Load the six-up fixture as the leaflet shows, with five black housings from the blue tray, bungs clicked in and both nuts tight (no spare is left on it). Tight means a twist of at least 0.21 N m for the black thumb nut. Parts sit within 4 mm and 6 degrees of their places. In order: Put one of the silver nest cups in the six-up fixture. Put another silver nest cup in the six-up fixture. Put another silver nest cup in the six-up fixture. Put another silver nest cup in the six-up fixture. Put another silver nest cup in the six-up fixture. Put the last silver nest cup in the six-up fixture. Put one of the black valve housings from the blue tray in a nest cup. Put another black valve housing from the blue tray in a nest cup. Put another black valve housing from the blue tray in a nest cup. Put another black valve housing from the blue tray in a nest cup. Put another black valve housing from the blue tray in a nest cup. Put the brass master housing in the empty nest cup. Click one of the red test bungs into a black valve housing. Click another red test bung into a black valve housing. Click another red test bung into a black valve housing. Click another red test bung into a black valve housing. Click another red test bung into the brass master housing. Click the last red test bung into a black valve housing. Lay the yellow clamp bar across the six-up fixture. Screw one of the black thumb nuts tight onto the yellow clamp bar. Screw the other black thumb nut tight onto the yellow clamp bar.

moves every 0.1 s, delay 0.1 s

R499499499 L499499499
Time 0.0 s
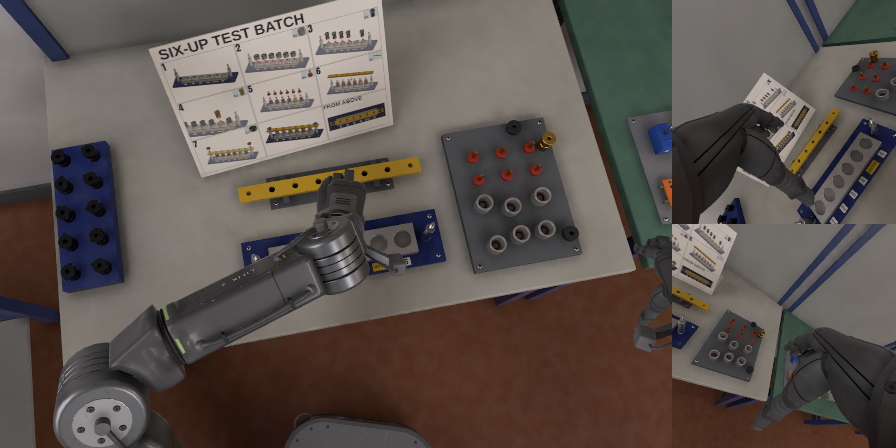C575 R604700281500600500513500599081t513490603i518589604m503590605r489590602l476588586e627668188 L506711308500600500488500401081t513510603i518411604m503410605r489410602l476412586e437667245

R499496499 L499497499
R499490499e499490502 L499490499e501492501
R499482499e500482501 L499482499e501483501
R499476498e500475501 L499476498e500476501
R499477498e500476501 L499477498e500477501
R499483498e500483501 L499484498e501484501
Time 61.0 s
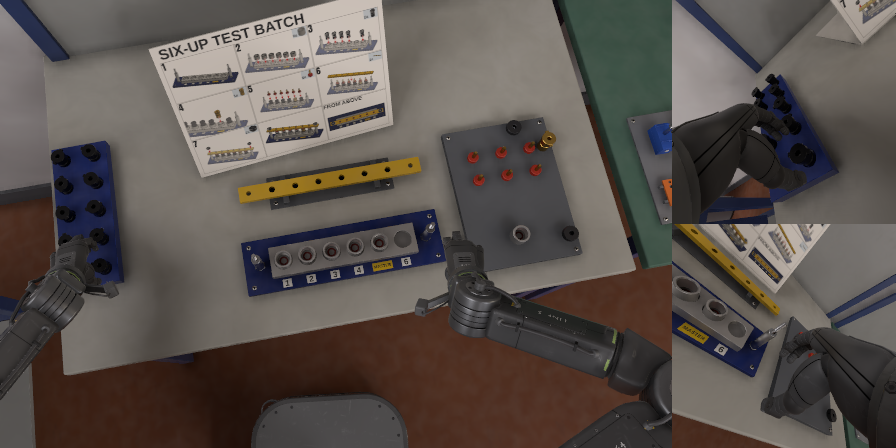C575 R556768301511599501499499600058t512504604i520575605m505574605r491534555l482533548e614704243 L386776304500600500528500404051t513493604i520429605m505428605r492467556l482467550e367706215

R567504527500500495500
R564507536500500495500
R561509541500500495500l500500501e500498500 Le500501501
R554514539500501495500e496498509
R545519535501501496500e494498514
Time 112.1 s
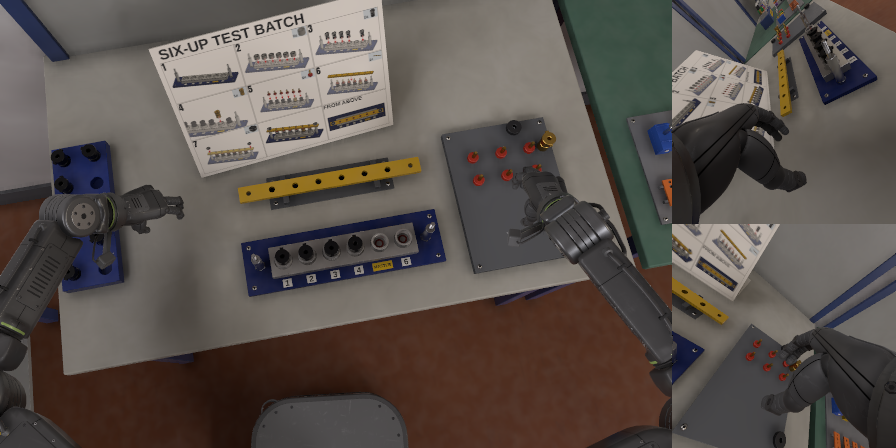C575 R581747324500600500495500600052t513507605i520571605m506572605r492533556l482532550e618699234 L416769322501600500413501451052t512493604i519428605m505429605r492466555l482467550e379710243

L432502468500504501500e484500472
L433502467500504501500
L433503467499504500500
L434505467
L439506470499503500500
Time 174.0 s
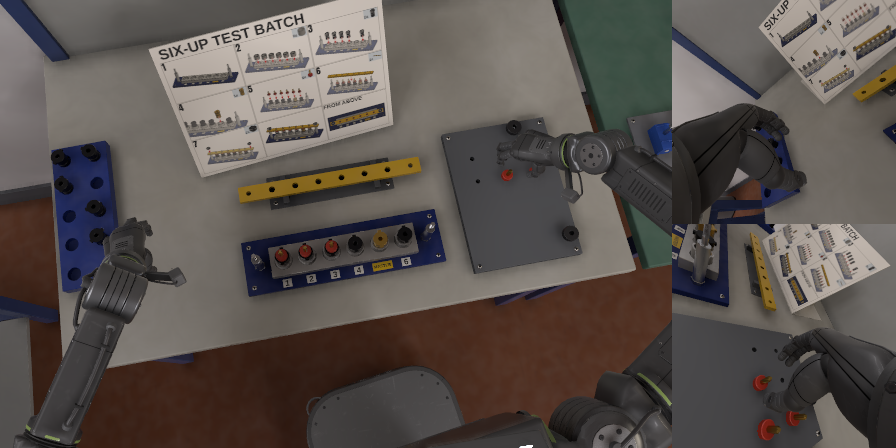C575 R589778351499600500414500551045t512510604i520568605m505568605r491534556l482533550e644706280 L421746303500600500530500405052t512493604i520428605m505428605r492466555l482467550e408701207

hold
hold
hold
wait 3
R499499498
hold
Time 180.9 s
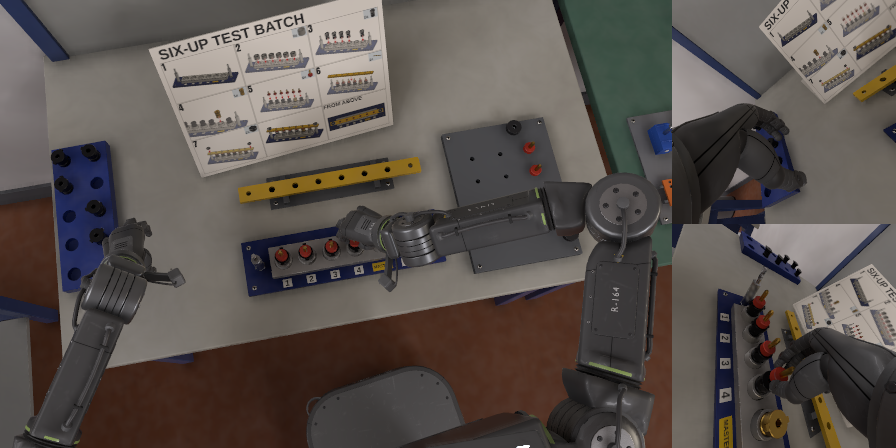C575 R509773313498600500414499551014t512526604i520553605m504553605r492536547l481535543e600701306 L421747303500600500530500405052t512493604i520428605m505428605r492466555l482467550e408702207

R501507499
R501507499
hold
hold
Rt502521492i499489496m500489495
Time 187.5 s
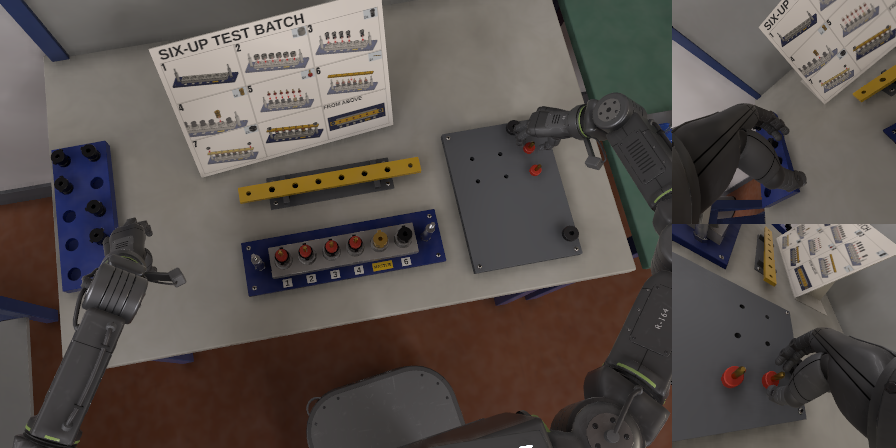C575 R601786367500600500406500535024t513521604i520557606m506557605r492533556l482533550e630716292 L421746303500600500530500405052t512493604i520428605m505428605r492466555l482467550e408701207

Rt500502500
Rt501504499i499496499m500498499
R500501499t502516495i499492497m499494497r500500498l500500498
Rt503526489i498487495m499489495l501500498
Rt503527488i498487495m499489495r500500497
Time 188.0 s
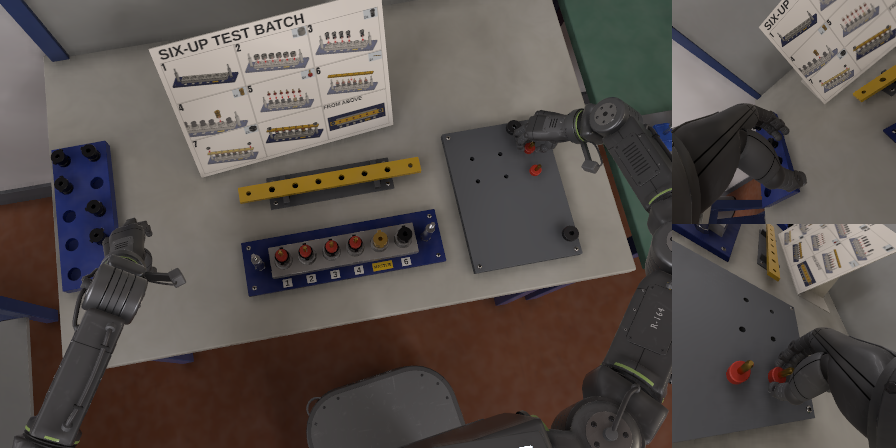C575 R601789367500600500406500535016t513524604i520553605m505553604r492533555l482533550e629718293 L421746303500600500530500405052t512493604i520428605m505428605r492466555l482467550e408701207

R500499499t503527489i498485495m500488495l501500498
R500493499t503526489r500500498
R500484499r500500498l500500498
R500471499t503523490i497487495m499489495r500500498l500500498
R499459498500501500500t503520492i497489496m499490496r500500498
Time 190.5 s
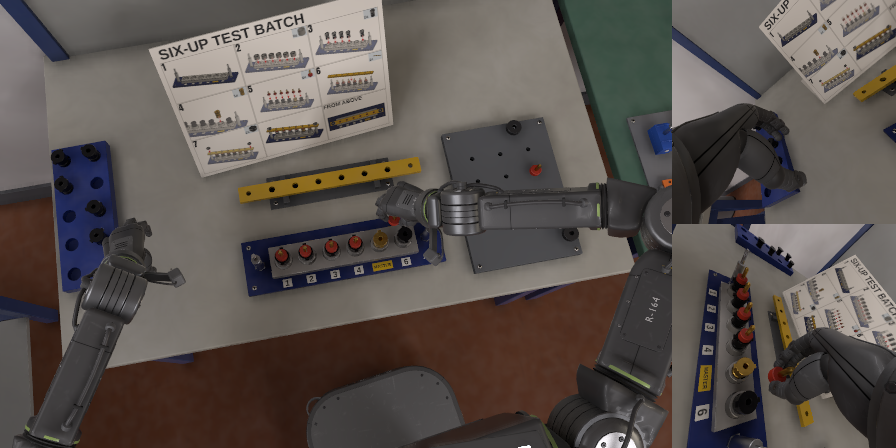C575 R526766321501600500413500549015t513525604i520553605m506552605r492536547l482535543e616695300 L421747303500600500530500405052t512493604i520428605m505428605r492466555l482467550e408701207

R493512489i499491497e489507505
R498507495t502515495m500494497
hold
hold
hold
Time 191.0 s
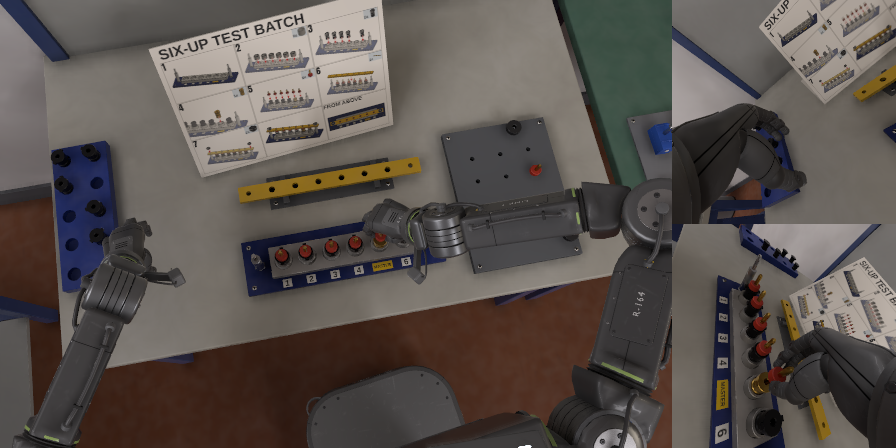C575 R521770316500600500414500550015t513525604i520553605m505552604r492536547l482535543e611697302 L421747303500600500530500405052t512493604i520428605m505428605r492466555l482467550e408701207

Rt502517494i498490496m499493497
hold
hold
Rt502519493i498489496m500492497
R502500500t503521492i498488496m500491496
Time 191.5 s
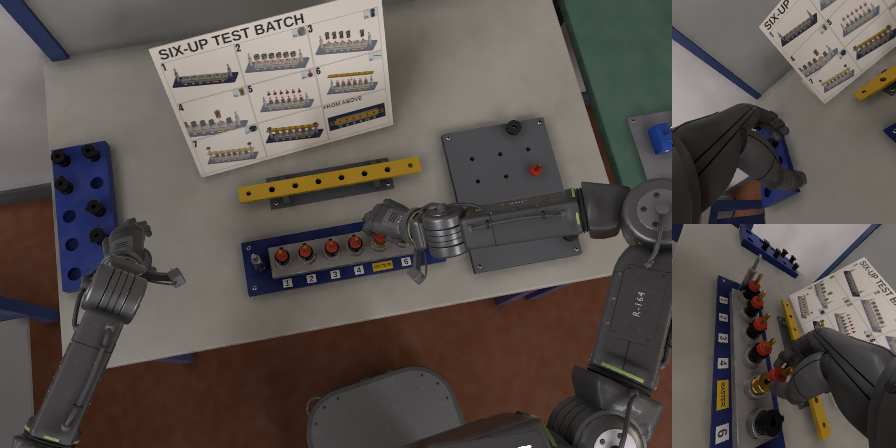C575 R521770316500600500414500550014t512525604i520553605m504552604r492536547l482535543e611697302 L421747303500600500530500405052t512493604i520428605m505428605r492466555l482467550e408701207

hold
hold
hold
hold
R502502499500500501500t502519493m500492497
R502504498
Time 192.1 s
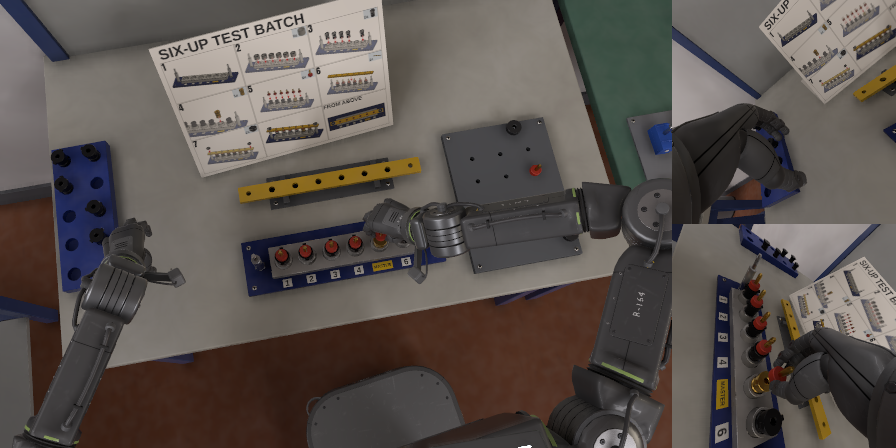C575 R522771316500600500414500550014t512526604i521553605m505552604r492536547l482535543e612697302 L421747303500600500530500405052t512493604i520428605m505428605r492466555l482467550e408701207

R502506498
R502507499t502518494i498489496
R501507499
R501507499t502517494
R501507499
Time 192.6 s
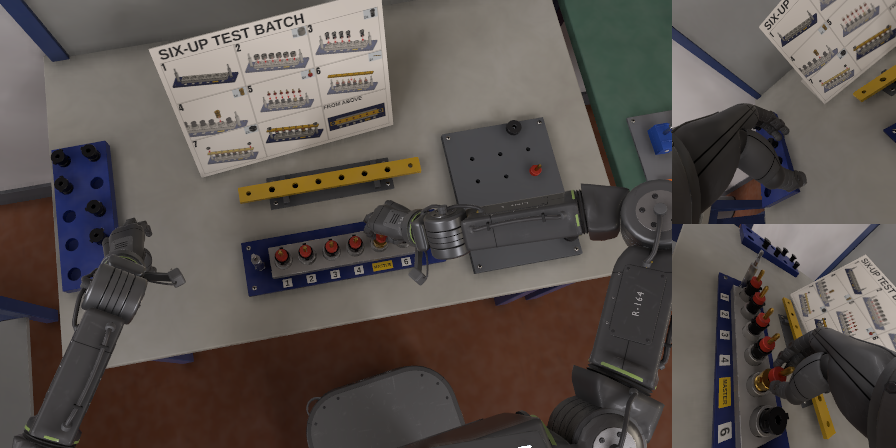C575 R522773316499600500414499550014t512526604i521552605m505552605r492536547l482535543e612699302 L421747303500600500530500405052t512493604i520428605m505428605r492466555l482467550e408701207

R501507499m500493497
R501506499
hold
Rt503519493m500492497
Rt503520493i497489496
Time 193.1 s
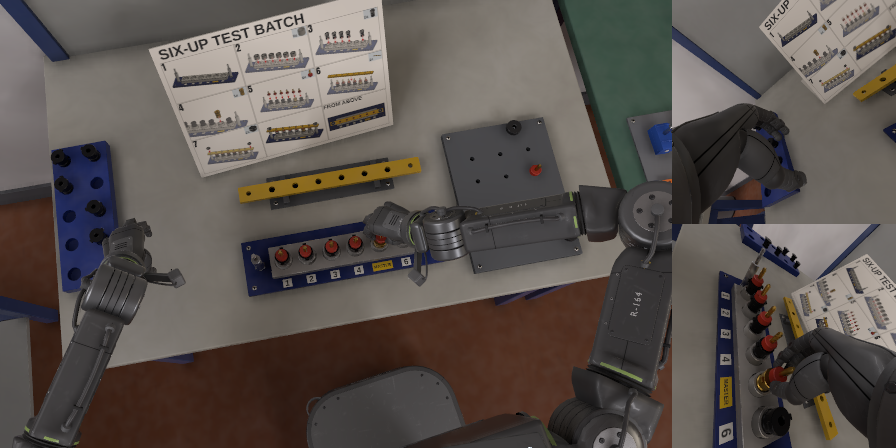C575 R522774316499600500414499550014t512525604i521552605m505552604r492536547l482535543e612700303 L421746303500600500530500405052t512493604i520428605m505428605r492466555l482467550e408701207

Ri497488496
hold
R501504499t503521492
R501506499
R501508499
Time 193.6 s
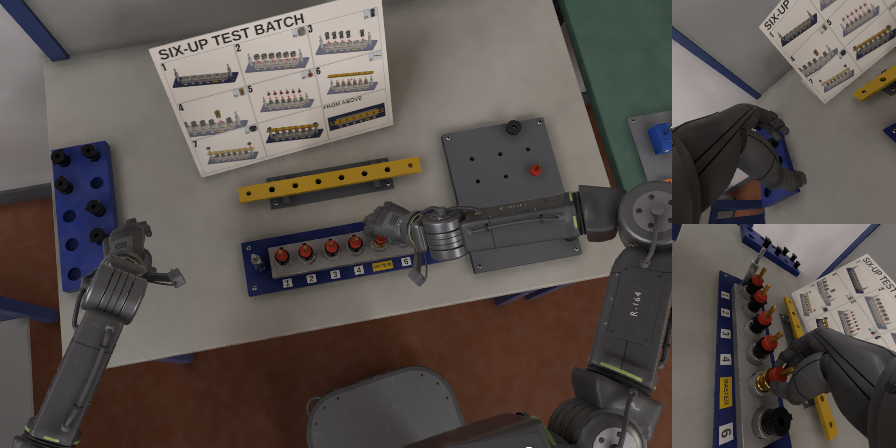C575 R522775316499600500414499550014t512526604i520553605m505552604r492536547l482535543e612701303 L421747303500600500530500405052t512493604i520428605m505428605r492466555l482467550e408701208

R502510499
R502511499
hold
hold
hold
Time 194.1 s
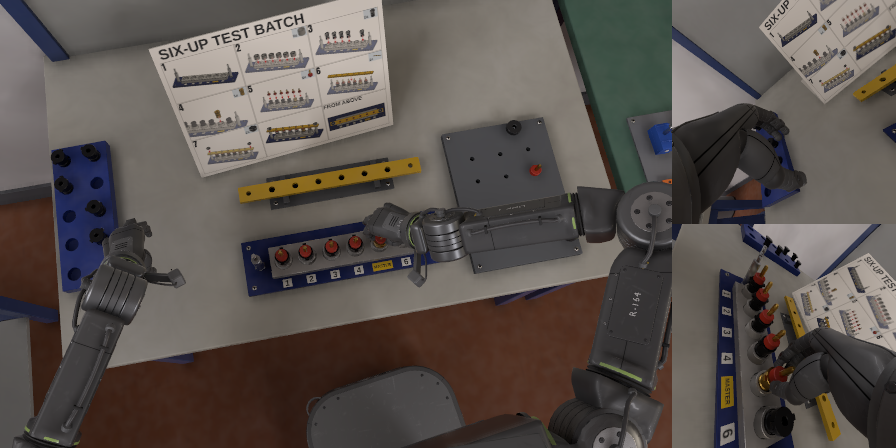C575 R522776316499600501413499550014t512526604i520553605m505552604r492536547l482535543e611702303 L421746303500600500530500405052t512493604i520428605m505428605r492466555l482467550e408701208

hold
R501504499t501511497i499494498m500496499
R501500499500500500500t500501500i500500501m500500501
Rt500499500i500501500m500501500
R501498499t500499500i500502500m500502500
R502492498t500499500i500502500m500502500
R502483498t500498500i500503500m500503500
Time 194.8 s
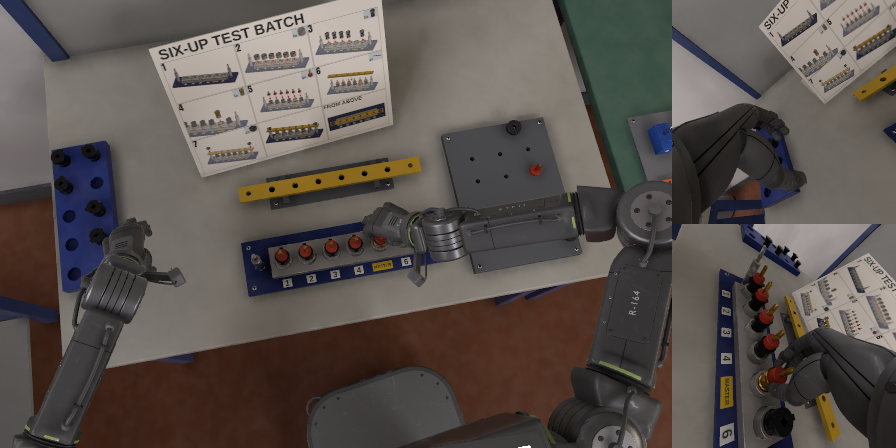C575 R522776316499600501413499550018t512523604i520554605m505554604r492536547l482535543e612702303 L421747303500600500530500405052t512493604i520428605m505428605r492466555l482467550e408701208

R502471499t501491500i500509500m500509500r500500502l500499503
R505463503t501488501i500512500m500513501r500499503e507473494
R518465515r500498506l501498505
R534473528t500494500i500506500m501506501l500499503
R547483539m501502500r500500503l500500502
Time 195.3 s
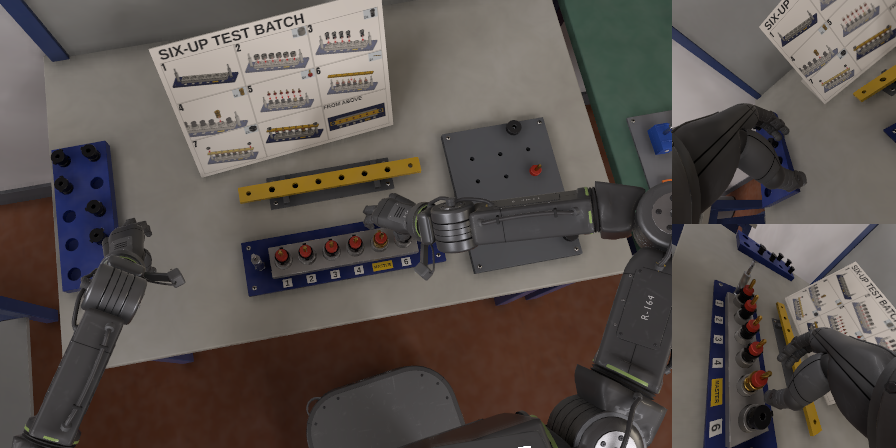C575 R524765318499600501413499550042t513512605i520567606m505567605r492534551l482533547e614695301 L420747303500600500530500405052t512493604i520428605m505428605r492466555l482467550e408701207

R554489544r500500503l500500501
R557493545m500501500r500500502l500500501e535508480
R558495544l500500501e534514480
R560497541r500500501l500500501e530515481
R563498538
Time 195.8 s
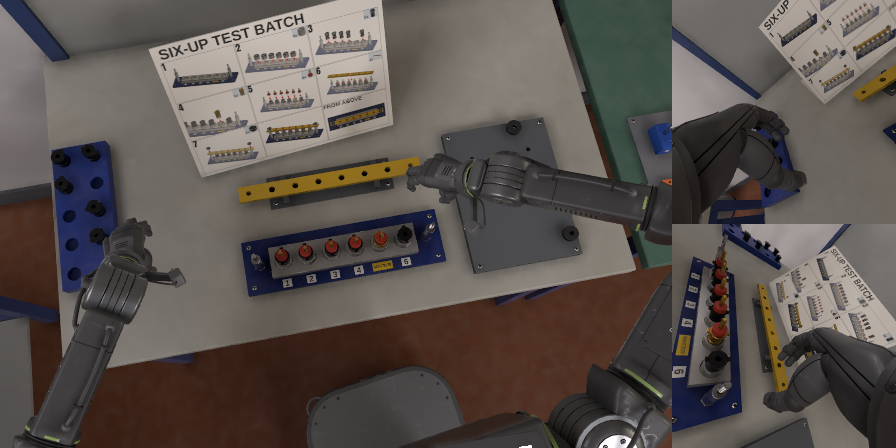C575 R545761335499600500414499550045t512511604i520568606m505568605r492534555l481533549e629694293 L421747303500600500530500405052t512493604i520428605m505428605r492466555l482467550e408701207

R566499534
R568500529500500499500l501500501
R570501524
R571502520
R571504516
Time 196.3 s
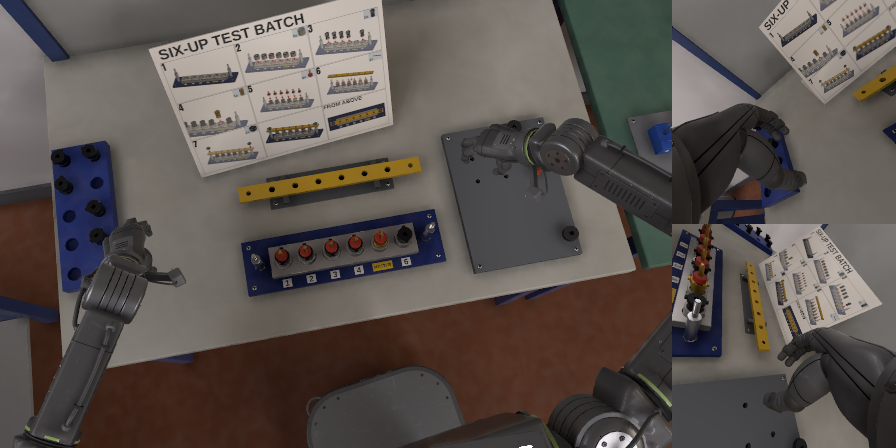C575 R571761348499600500414499550045t512511604i520568606m505568605r492534555l482533550e640700284 L421746303500600500530500405052t512493604i520428605m505428605r492466555l482467550e408701207

R571507514l500499500e516508481
R569515512e512508486
R565523510e508508490
R549534507
R532541504
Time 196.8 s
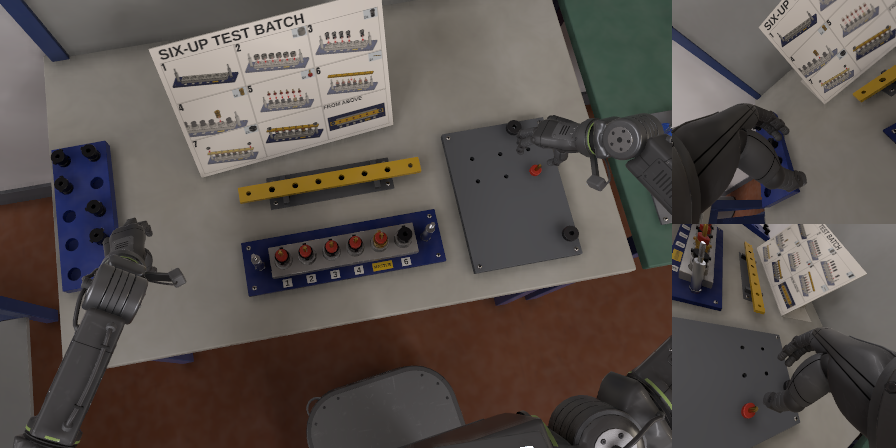C575 R598766353499600500414499550045t512511604i520568606m505568605r492534555l482532550e646704277 L421746303500600500530500405052t512493604i520428605m505428605r492466555l482467550e408701207

R516541501500500499500
R507534500
R502522499
R501511499
hold
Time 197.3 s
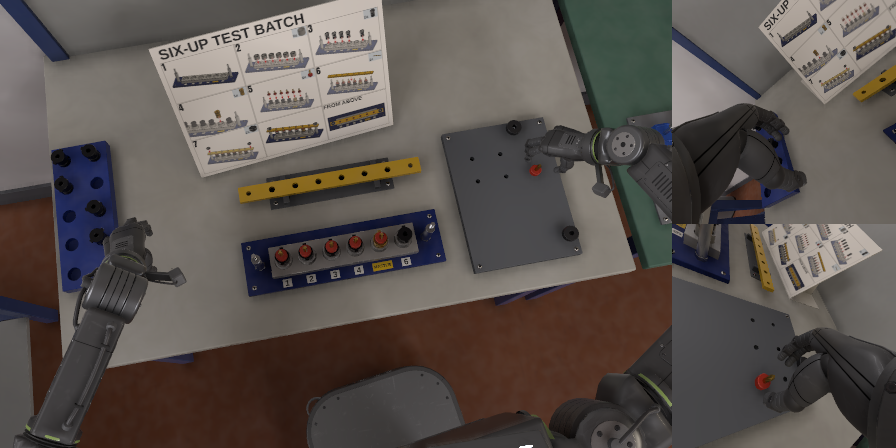C575 R604780354499600500413500550045t512511604i520568606m505568605r492534555l482532550e645709279 L421747303500600500530500405052t512493604i520428605m505428605r492466555l482467550e408701207

hold
hold
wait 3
R498499499
hold
hold
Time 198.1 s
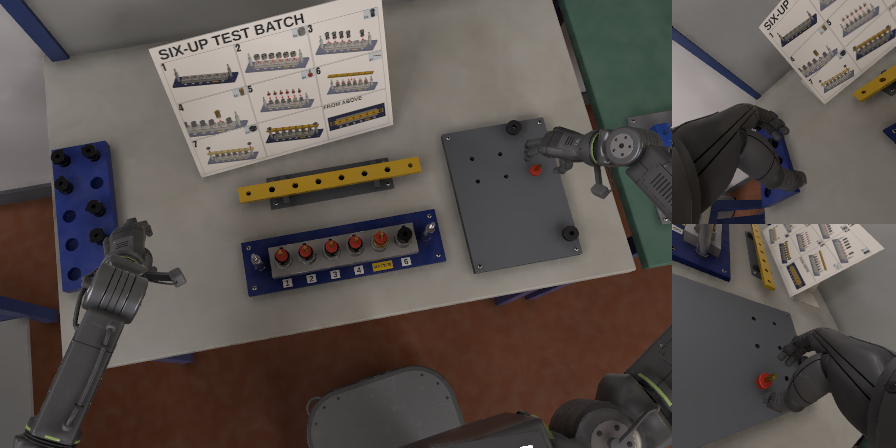C575 R604780354500600500414500550045t512511604i520568606m505568605r492534555l482532550e645709279 L421746303500600500530500405052t512493604i520428605m505428605r492466555l482467550e408701207

hold
hold
R500508499t500503500i500497500m500497500
R500517499t500509500i500492500m500491500
R499523499t500512500i500488500m500488500
R500523499t500511500i500487500m500487500
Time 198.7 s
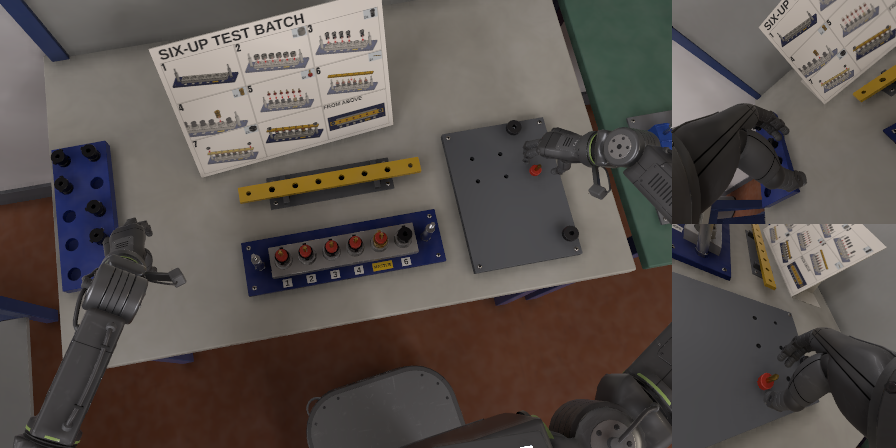C575 R603782354500600500413500550039t512513604i520565606m505565606r492534555l482532550e644710279 L421746303500600500530500405052t512493604i520428605m505428605r492466555l482467550e408701207

R500518499t500509500i500494500m500494500
R500512499t500503500i500495500m500495500
Rt500503500
R500503499t501508497i499493498m500494497r500500499
Rt502519493i498489496m499490495r500500497l500500498
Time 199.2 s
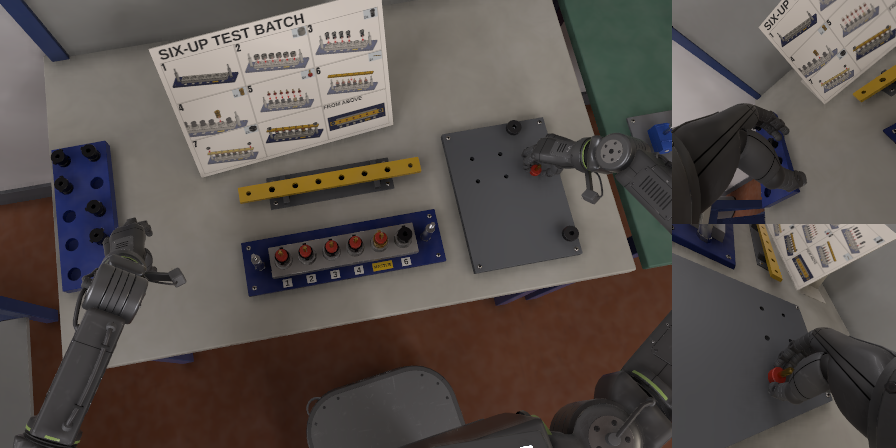C575 R603789354500600500413500550017t512523605i520553606m505553606r492534555l482532550e643712281 L421746303500600500530500405052t512493604i520428605m505428605r492466555l482467550e408701207

Rt503524490i498487495m499488494l501500498
hold
R500499499t503525489i498487495m500488495r500500498l501501498
R500493499r500500498
R500485499t503523490i497488495r500500498l500500498
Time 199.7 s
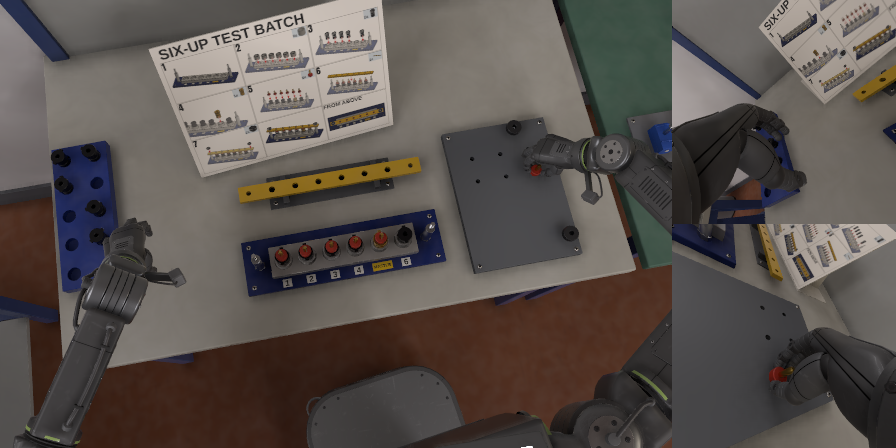C575 R603789354500600500414500550014t513526604i520552605m505552605r492534552l483533547e643712281 L421746303500600500530500405052t512493604i520428605m505428605r492466555l482467550e408701207

R500472499t502521492i497488496m500489495r500500498l500500498
R500460499t502519493i498489496m500490496r500500498e507485494
R499448498t502518494i499490497m500491496r500500498l500500498e509482491
R496440497t501517494r500501498l500501498e508482489
R485438491t501516495i498491497m499492497e508484489
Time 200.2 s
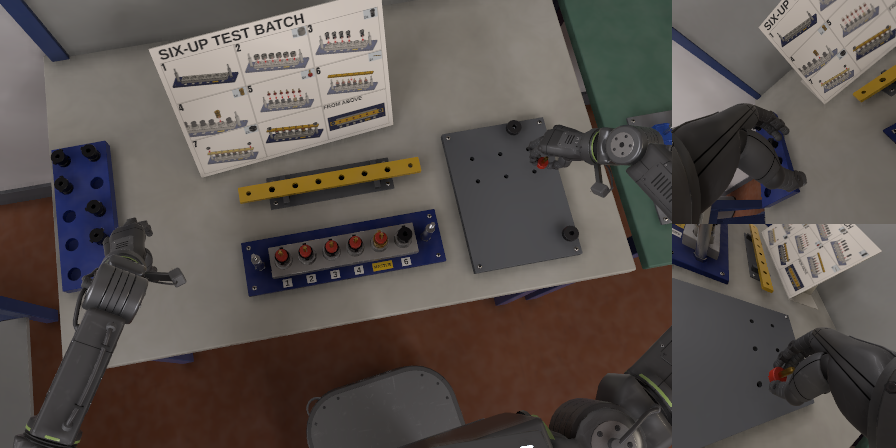C575 R603776354500600500414500550015t513525604i520552605m506552605r492534549l482533544e645708278 L421746303500600500530500405052t512493604i520428605m505428605r492466555l482467550e408701207

R473442484t501515495i498492497e507486490
R459453477t501514495r499501499l500501499e505488492
R448465471t502515495e502489496
R441477468t502517494i499491497
R437485466500500500500t502521492i498490496m500490495r500501499
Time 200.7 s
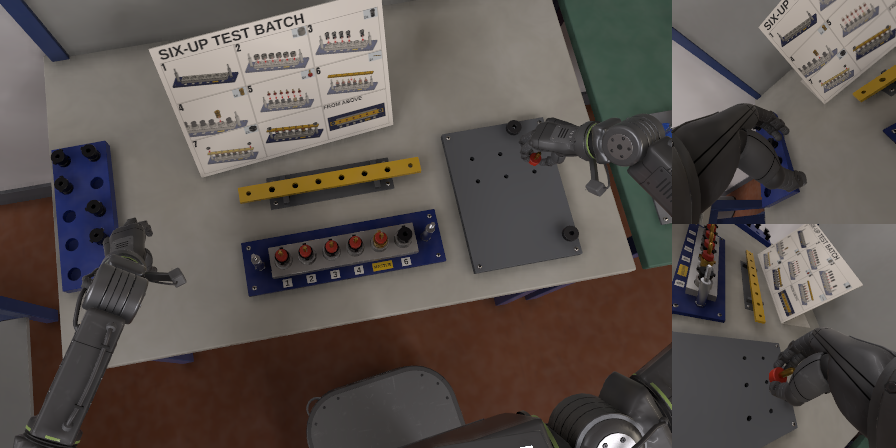C575 R590757347500600500414500550015t512525604i520552605m505552605r491535547l482535543e648703274 L421746303500600500530500405052t512493604i520428605m505428605r492466555l482467550e408701207

R436491465t502522492i498489496m500489495
R435495464t503523492i498488496m500488495
R435498464t503524491i498487496
R435501464e477488525
R435504464t502520493i497488496m500489496e471487529
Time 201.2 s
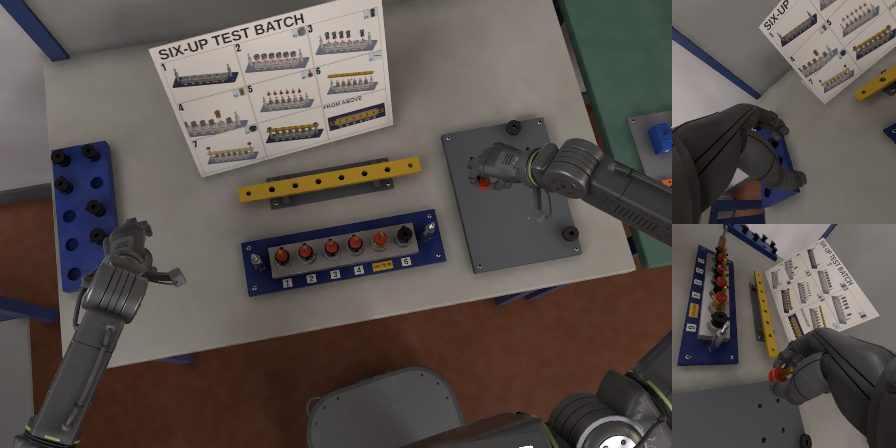C575 R565754335501600500414500551014t512526604i521552605m505552605r491536547l482535543e645700279 L421746303500600500530500405052t512493604i520428605m505428605r492466555l482467550e408701208

R436508464t502517494i498490496m500490496e467488531
R437513465t502514496i498491497m500492497e462491533
R441518467t501513496i499492497m500493497e458496533
R453526473t501511497i499494498e461504529
R467532480t501511497m500494497e470511522
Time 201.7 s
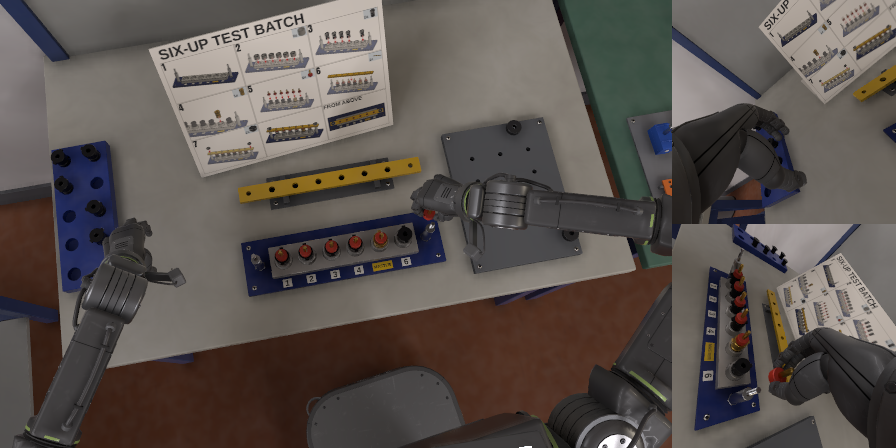C575 R540759322501600500414501550015t512524604i520551605m505552605r491536547l482535543e632696291 L421747303500600500530500405052t512493604i520428605m505428605r492466555l482467550e408701207

R481533488
R492529494t502513496
R498519497t502515495i498493497m499493497
Rt502517495i498492497m499492497
Rt502518494i498491497m499491497
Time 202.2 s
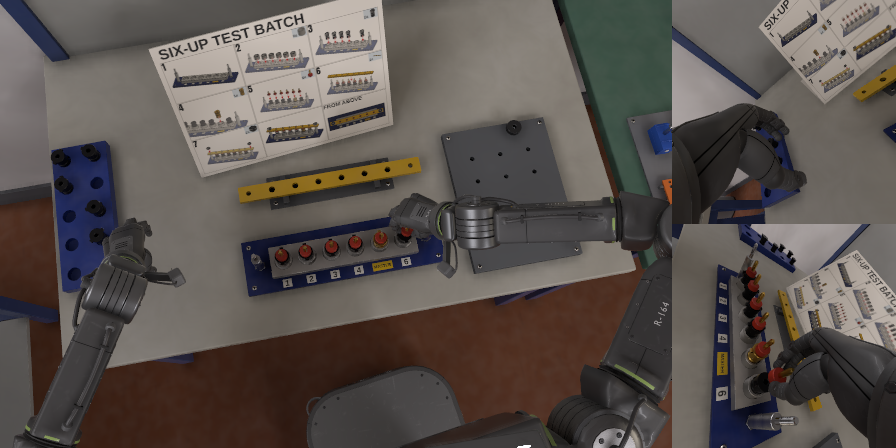C575 R533770318500600500414500550015t512524604i520552605m505552605r491536547l482535543e624700297 L421747303500600500530500405052t512493604i520428605m505428605r492466555l482467550e408702207

Rt502521493i498489497m500490496
Rt502521492i498489496
Rt502520493i498489496
Rt502518494i498490496m500491496
Rt502516495i498491497m500492496
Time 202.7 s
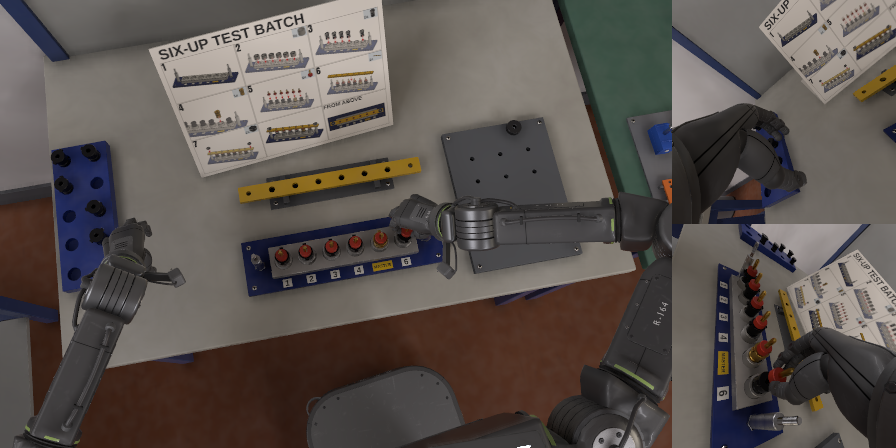C575 R533771318500600500414500550014t512525604i520551605m505552605r491536547l482535543e624701297 L421747303500600500530500405052t512493604i520428605m505428605r492466555l482467550e408702207

Rt501514496i499492498m500493497
Rt501513496i499493498
Rt501512497i499493498m500494498
Rt501511497i498494498
Rt501510497m500495498
